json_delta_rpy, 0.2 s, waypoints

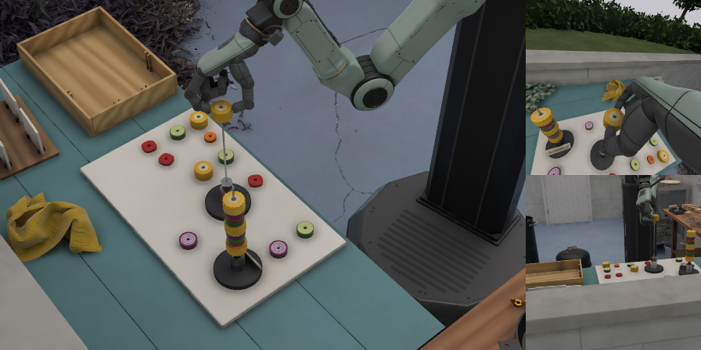R 622 -273 1049, 32 27 -91, 64 -77 0, 24, tips 22 26 129, 23 85 130, 8 54 77, -14 52 68. Camera 1543 618 2275, -51 -43 -74, -64 77 -1

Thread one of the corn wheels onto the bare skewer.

{"arm": {"position": {"x": 0.1, "y": -0.2, "z": -1.1}, "rotation": {"roll": -0.1, "pitch": 0.0, "yaw": -0.1}, "grip": 0.08, "thumb": {"thumb_x": 0.0, "thumb_y": 2.0, "thumb_z": -1.0}, "index": {"index_x": 0.0, "index_y": -4.0, "index_z": -1.0}, "middle": {"middle_x": 0.0, "middle_y": -1.0, "middle_z": 2.0}, "ring": {"ring_x": 0.0, "ring_y": -1.0, "ring_z": 2.0}}}
